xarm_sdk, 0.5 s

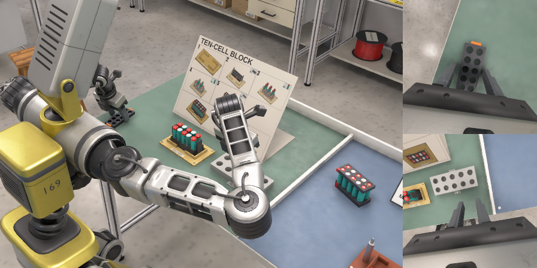R 374 -301 173, 30 -1 -95, -4 -100 0, 27. L 399 282 18, 31 4 -95, 13 -99 0, 61. Base. Camera -387 -854 996, 58 53 -62, 68 -74 0
right.set_servo_cartesian([374.0, -301.3, 173.3, 180.0, -17.7, -2.0])
right.set_gripper_position(205)
left.set_servo_cartesian([399.4, 282.4, 18.2, -179.9, -17.9, 7.7])
left.set_gripper_position(471)
base.move(0.0, 0.0, 0.0)

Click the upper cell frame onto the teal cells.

left.set_servo_cartesian([399.0, 282.1, 15.4, -179.9, -17.9, 8.2])
left.set_gripper_position(162)
base.move(-0.1, 0.1, 0.0)
